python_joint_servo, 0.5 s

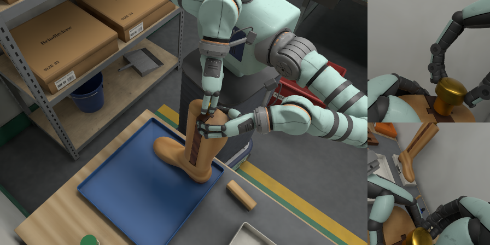R joints 133 14 -71 71 118 -87 77, 405 230 401, 0 0 -100, 77 64 0, 29, tips 14 21 104, 19 62 105, 3 61 105. L joints -6 84 33 135 107 -42 90, 406 236 348, 16 -90 -40, -98 -17 0, 50, tips 13 -9 105, 18 -70 105, 4 -71 106. Torso joints 228. Camera 739 477 934, -39 -38 -84, -75 65 6
right.servo_j([2.326, 0.249, -1.244, 1.236, 2.063, -1.521, 1.351])
right.gripper.move(0.029)
right.move_thumb(0.014, 0.021, 0.104)
right.move_index(0.019, 0.062, 0.105)
right.move_middle(0.003, 0.061, 0.105)
left.servo_j([-0.102, 1.466, 0.570, 2.360, 1.870, -0.734, 1.562])
left.gripper.move(0.050)
left.move_thumb(0.013, -0.009, 0.105)
left.move_index(0.018, -0.070, 0.105)
left.move_middle(0.004, -0.071, 0.106)
torso.move(0.228)

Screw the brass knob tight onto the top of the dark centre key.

right.servo_j([2.069, 0.117, -0.854, 0.940, 2.327, -1.674, 0.169])
right.move_thumb(0.013, 0.020, 0.104)
right.move_index(0.018, 0.062, 0.105)
left.servo_j([-0.107, 1.458, 0.578, 2.362, 1.874, -0.740, 1.558])
left.gripper.move(0.035)
left.move_thumb(0.015, -0.047, 0.094)
left.move_index(0.018, -0.045, 0.100)
left.move_middle(0.004, -0.056, 0.103)
